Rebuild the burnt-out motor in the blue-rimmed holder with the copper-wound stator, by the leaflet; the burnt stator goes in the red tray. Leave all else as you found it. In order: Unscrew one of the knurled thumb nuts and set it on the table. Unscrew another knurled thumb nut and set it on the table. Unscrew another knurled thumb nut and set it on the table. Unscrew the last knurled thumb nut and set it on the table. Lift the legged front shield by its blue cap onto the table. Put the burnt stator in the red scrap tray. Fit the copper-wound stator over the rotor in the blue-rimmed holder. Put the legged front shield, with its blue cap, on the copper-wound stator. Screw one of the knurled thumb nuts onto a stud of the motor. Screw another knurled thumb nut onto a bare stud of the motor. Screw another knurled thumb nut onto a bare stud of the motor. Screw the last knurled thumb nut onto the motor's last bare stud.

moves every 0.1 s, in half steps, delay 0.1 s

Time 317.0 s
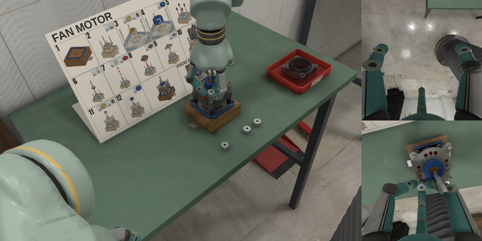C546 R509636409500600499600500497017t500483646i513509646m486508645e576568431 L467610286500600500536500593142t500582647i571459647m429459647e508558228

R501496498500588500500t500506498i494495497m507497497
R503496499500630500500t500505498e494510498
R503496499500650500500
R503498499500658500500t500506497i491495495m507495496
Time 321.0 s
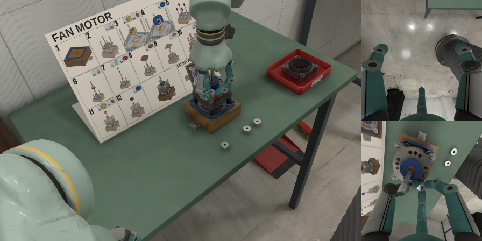C546 R508636409500600500538500408014t500484646i513508645m487508645e576570432 L467610286500600500536500593142t500582647i571459647m429459647e508558228

Rt500505498i493497497m506497497
hold
hold
Rt500504499i495498498m505498498
R504496498500492500500t500501499i498499499m502499499
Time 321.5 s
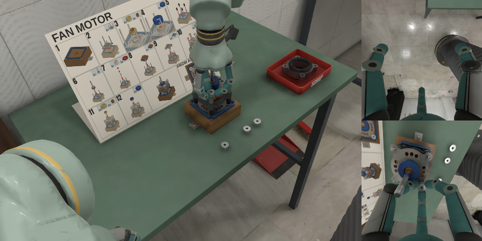C546 R508636409500600500535500406015t500484646i513508646m487508645e576570432 L467610286500600500536500593142t500582647i571459647m429459647e508558228

R504496498500458500500t500499500i501500500m499500500
R504498498500418500500
R503498499500380500500
R503498499500358500500
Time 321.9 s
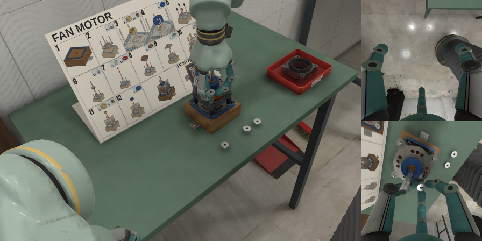C546 R508636409500600499558500418018t500482646i514508646m486508646e576570432 L467610286500600500536500593142t500582647i571459647m429459647e508558228

R503498499502346501500
R503498499502350501500t500499500i501500500m502499501
R503498499500390500500
R503496499500444500500t500502499i498499499m501500499
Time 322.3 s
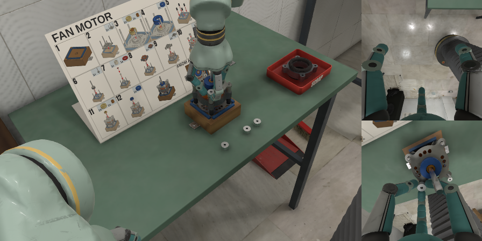C546 R508636409500600500600500492018t500482646i515509646m486508647e575567431 L467610286500600500536500593142t500582647i571459647m429459647e508558228

R502496501500522500500t500506498i493496497m505497497
R502498501500586500500t500508497i490493495m508495495
R502498501500630500500t500506498i492495497m506496497
R503496499500650500500i493496497
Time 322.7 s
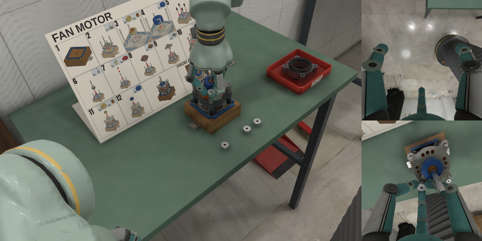C546 R508636409500600500597500475015t500484646i513508646m488508645e575567431 L467610286500600500536500593142t500582647i571459647m429459647e508558228

R503496499500658500500t500506498i492495496m507495496
R503498499500652500500t500505498i493496497m506496497
R504498500500612500500t500502499i498499499m502499499
R504498500500556500500t500499500i501500500m499500500
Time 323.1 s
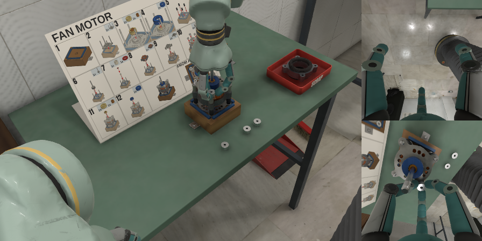C546 R508636409500600500546500411015t500484646i513508646m488508645e575570432 L467610286500600500536500593142t500582647i571459647m429459647e508558228

R504498500500478500500i501500500m499500500
R503498499500414500500
R503498499500370500500
R503496499500350500500
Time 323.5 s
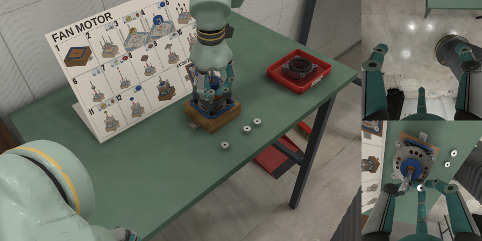C546 R508637409500600500564500423018t500482646i514509646m486508646e575570432 L467610286500600500536500593142t500582647i571459647m429459647e508558228

R503496499499342502500
R503496499499348502500t500499500i497498500m499501500
R503498499499388502500
R503498499502444501500t500502499i497498498m502499499
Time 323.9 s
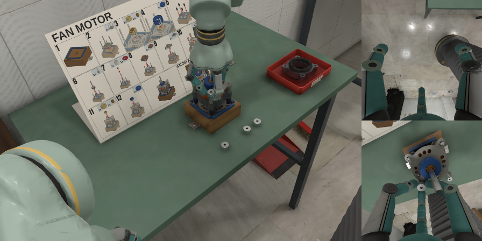C546 R509636409500600499599500485018t500482646i514509647m485508646e575568431 L467610286500600500536500593142t500582647i571459647m429459647e508558228

R501498498500522500500t500507498i493496496m507496497
R501498498500588500500t500507497i493495495m508495496
R501496498500630500500t500505498i495496497m505497498
R503496499500650500500t500505498i493495496m506496497
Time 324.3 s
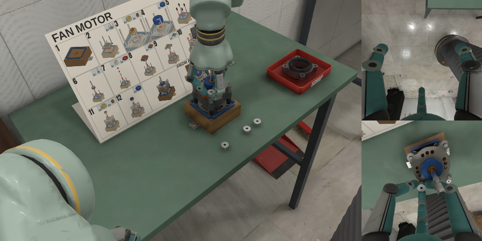C546 R508637409500600499594500465015t500484646i513508646m487508645e576568431 L467610286500600500536500593142t500582647i571459647m429459647e508558228

R503496499500656500500t500506497i491495495m506495496
R503496499500652500500t500505498i493496496m505495497
R503496499500612500500t500502499i497499499m501498499
R503496499500556500500t500499500i501501500m499500500
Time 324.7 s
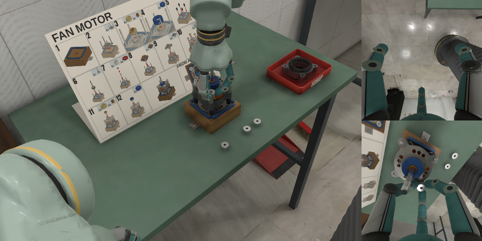C546 R508637409500600500547500411015t500484646i514508646m488508645e576570432 L467610286500600500536500593142t500582647i571459647m429459647e508558228

R503496499500478500500
R503496499500414500500
R503498499500370500500
R503498499500350500500
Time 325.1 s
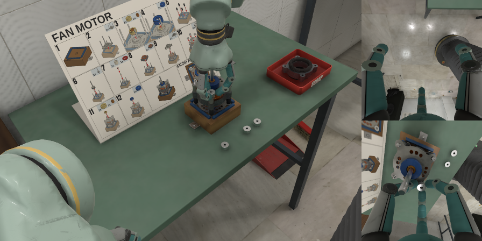C546 R508636409500600500556500417018t500482646i515509646m486509645e576570432 L467610286500600500536500593142t500582647i571459647m429459647e508558228

R503498499500342500500t500501500m502500500
R503496499502348501500t500503501i498499501m498501501
R503496499499388502500t500501501i501500501
R503498499500444500500t500502499i497498499m502498499
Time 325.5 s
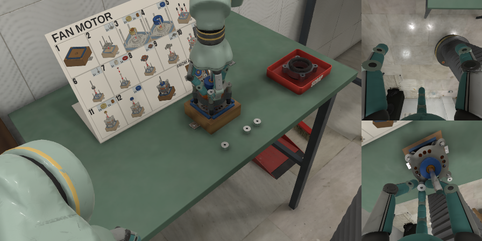C546 R508636409500600500599500485018t500483647i514509647m485509646e575568431 L467610286500600500536500593142t500582647i571459647m429459647e508558228

R503498499500522500500t500506496i493495495m508495496
R503498499500588500500t500507496i491494495m509494495
R503498499500632500500t500505497i494496496m506496497
R503496499500650500500t500504498i494497497
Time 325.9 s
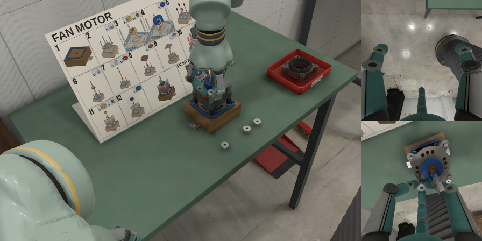C546 R508637409500600500594500465015t500484646i513508645m487508645e575569431 L467610286500600500536500593142t500582647i571459647m429459647e508558228

R503496499500656500500t500505497i493496496m506496497
R503496499500652500500t500505498i494497497m505496497e492512497
R503496499500612500500t500502499i498499499m502499499
R503496499500556500500t500500501i501500500m500501500
